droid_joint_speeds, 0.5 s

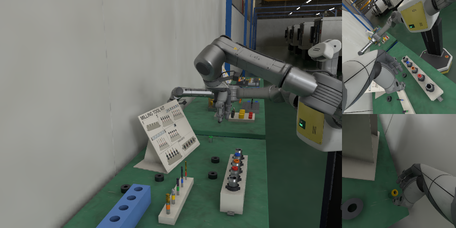R joints 57 64 -44 56 97 -62 -33, 759 -548 60, 0 1 -100, 87 49 0, 39, tips 14 25 134, 25 84 135, 7 77 135, -10 43 72. L joints 97 65 -65 76 142 -104 -72, 609 260 342, 0 0 -100, 51 86 0, 32, tips 15 -27 134, 26 -75 136, 7 -75 135, -11 -43 71. Torso joints 679. Base. Camera 884 1272 627, -9 -96 -25, -100 10 -2

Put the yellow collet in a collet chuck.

[-0.01, -0.02, 0.00, -0.04, 0.00, 0.01, -0.03, 0.65, 0.001, -0.002, 0.000, 0.000, -0.005, 0.000, 0.000, 0.000, -0.001, -0.002, 0.000, 0.000, 0.00, 0.00, 0.00, 0.00, 0.00, 0.00, 0.00, 0.69, 0.000, 0.000, 0.000, 0.000, 0.000, 0.000, 0.000, 0.000, 0.000, 0.000, 0.000, 0.000, 0.000, 0.000, 0.000, 0.000]
